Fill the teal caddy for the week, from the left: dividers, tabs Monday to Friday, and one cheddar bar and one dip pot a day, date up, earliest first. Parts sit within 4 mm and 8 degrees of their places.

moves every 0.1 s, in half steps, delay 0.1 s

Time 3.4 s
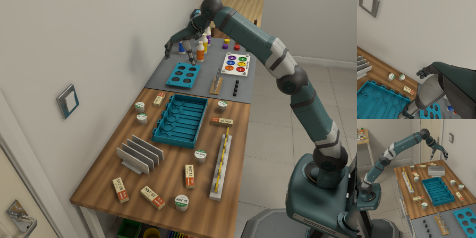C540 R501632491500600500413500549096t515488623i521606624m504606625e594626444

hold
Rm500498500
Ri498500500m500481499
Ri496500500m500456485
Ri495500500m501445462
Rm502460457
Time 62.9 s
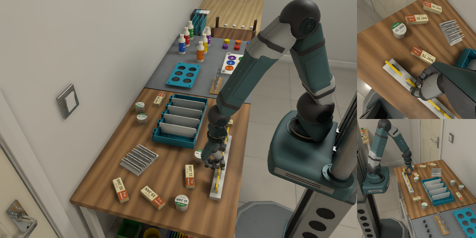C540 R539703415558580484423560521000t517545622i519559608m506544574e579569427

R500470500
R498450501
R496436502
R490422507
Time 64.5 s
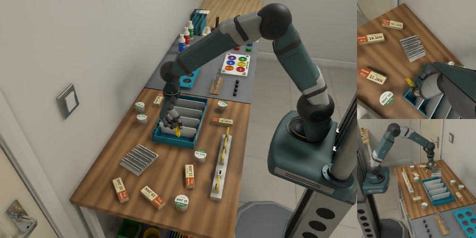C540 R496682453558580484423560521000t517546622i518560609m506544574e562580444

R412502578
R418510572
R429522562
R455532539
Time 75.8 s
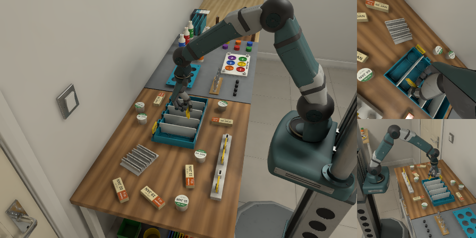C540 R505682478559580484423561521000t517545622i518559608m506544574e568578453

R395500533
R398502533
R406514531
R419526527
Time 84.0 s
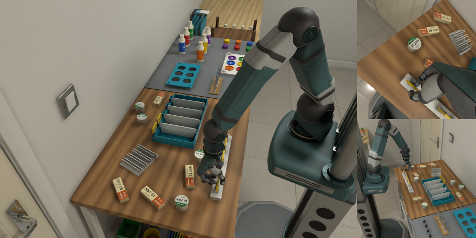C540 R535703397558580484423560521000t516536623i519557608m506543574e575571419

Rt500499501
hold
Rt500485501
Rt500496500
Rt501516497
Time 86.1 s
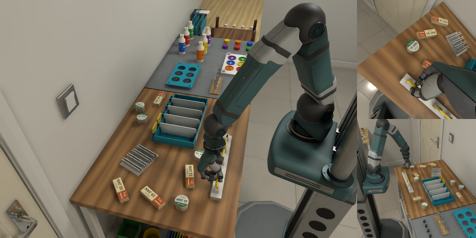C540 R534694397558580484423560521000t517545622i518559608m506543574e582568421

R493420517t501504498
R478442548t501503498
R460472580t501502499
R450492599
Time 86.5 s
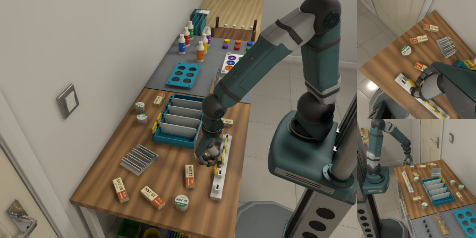C540 R530682406558580484423560521000t517544622i518559608m506543574e588565427

R448498602t501504498
R450502603t502505498
R448502604
R448502604
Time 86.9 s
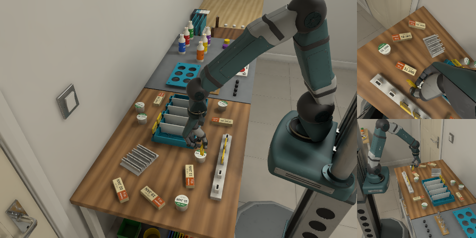C540 R519682427558580484423560521000t518544622i518559608m506543574e581567433

R448502604
R450502603
R450502603
R448500602
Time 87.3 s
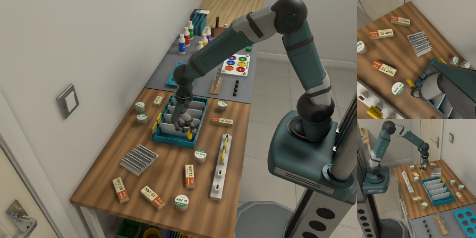C540 R509682449558580484423560521000t518544622i518559608m506543574e573572441

R448500604
R450502603
R450502603
R449500601
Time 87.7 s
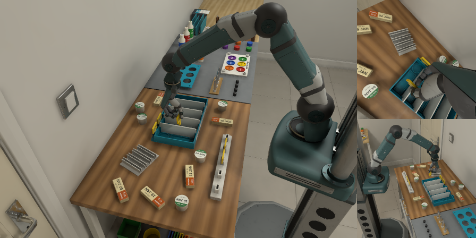C540 R498682470558580484423561521000t518544622i518559608m506543574e564580450

R449500601
R449500601
R451502600
R455512594
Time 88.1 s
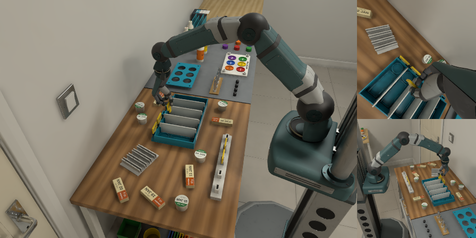C540 R488682491558580484423561521000t518544622i518559608m506543574e555592461

R460524582
R475534552
R489534522
R499522503
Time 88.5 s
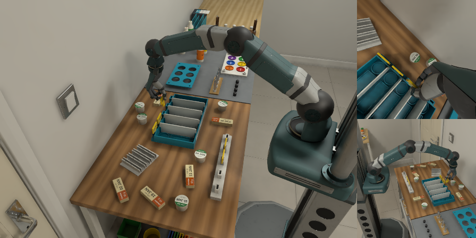C540 R482688503558579484423561521000t518544622i518559608m506543574e550604468

hold
hold
hold
R500510500503500505500
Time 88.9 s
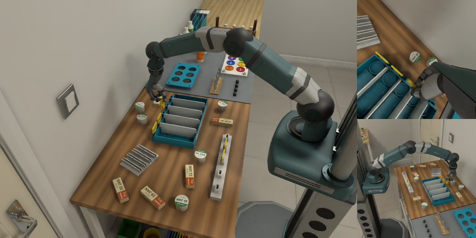C540 R482689503558580484423560521000t518544622i518559608m506543574e550604468

R502524499505500509500
R502534499506498511500
R502536499506498511500
R502530499505498509500
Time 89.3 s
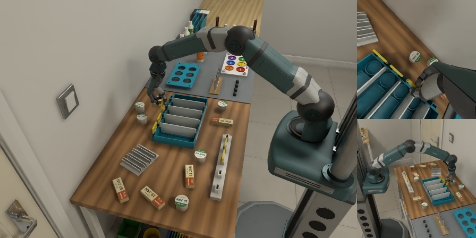C540 R482696503553584487419554523000t518544622i518559608m506543574e551601467

R502522499
R500520500
R500522500
R500522500
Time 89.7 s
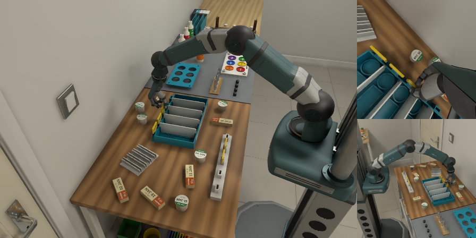C540 R482700503551585489418552523000t518544622i518559608m506543574e550602468

R500520500
R500514500
hold
hold
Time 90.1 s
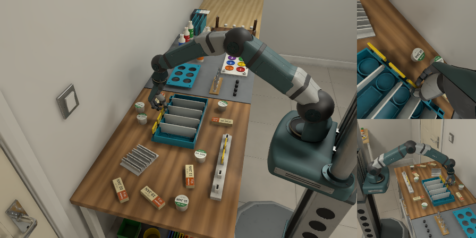C540 R482703503551585489418552523000t518544622i518559608m506543574e550603468

hold
Rt508485503i500499500
Rt507479504i500499500
Rt507479503i500501500
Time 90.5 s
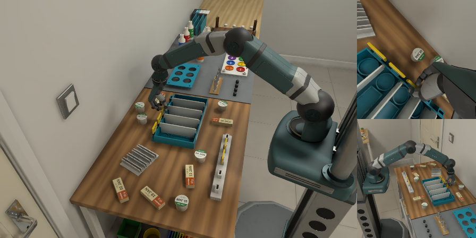C540 R482703503551585489418552523002t524533624i518558608m506543574e550603468

Rt497497501i500501500
Rt493508500
Rt492511499
Rt495508499
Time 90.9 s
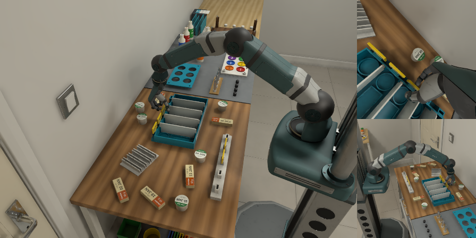C540 R482703503551585489418552523003t519533625i518559608m506543574e550603468

Rt497504499
hold
hold
R498484501t500487498i500498499
R503466496t501483492
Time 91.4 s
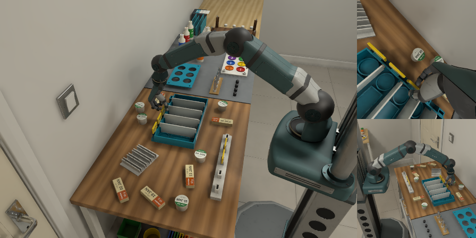C540 R482703503551585489418552523000t516536624i518559608m506543574e550603468

R524458472t500481483
R549462443499500498500t499488485i500499500
R565466421498500496500t499497490
R572472413t500506496
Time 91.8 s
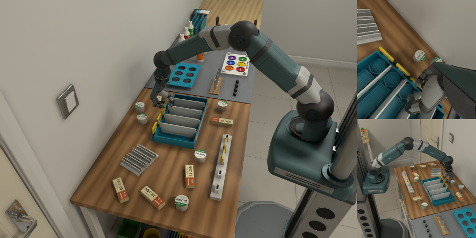C540 R489695495551585488418553523018t516517609i518557608m506543574e557591462

R573480412498500496500t501512499
R575486411497502495500t501512499
R577492410497502495500t501512500
R576496408497500495500t500502499i500498499
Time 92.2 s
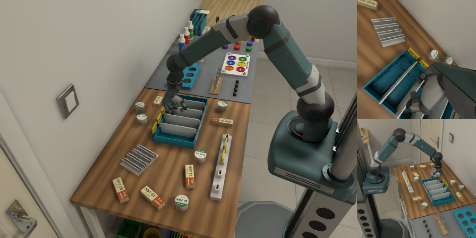C540 R504691477553584487419555522005t517530607i518557608m506543574e567578452

R576498408t500502498i501494497m500500498
R577500410498500496500t500502500i500501500m500501500
R577500410497500495500m500500501
R574500409t500503501i499503502m500500501
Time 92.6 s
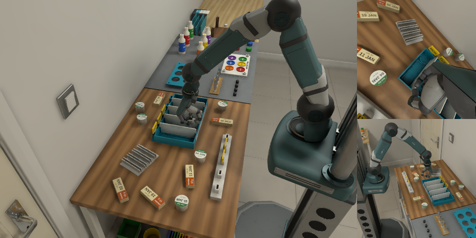C540 R520691458554583486420556521001t517534606i519555607m506544574e578570443

R574500409498500496500t501503498i501497499m500500499
R575500411498502496500t500502500i500500501m500500499
R573502412499502494500i500501500m500500501
R568504419m500500501
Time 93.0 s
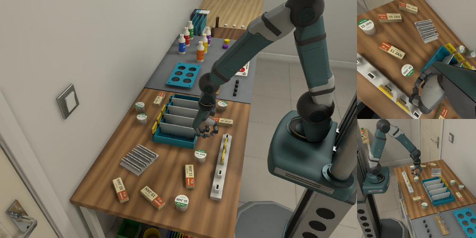C540 R536691440556581485422558521000t518537606i519556608m506544574e588565436

R545516444
R522526473
R505522493
hold
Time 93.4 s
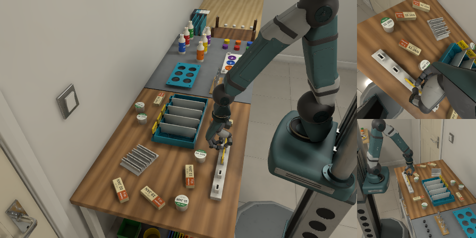C540 R544695430558580484423560521000t517537607i519557608m506544574e589564434

hold
R500500500
Rt501498506
Rt501506506
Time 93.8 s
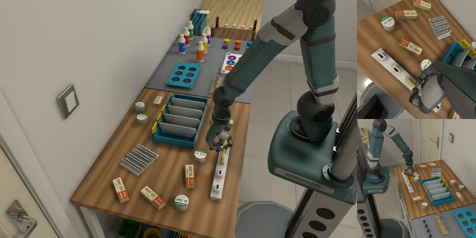C540 R544695430558580484423560521000t517537607i519557608m506544574e589564434

Rt501506506
Rt500506505
Rt499502505
Rt499500505
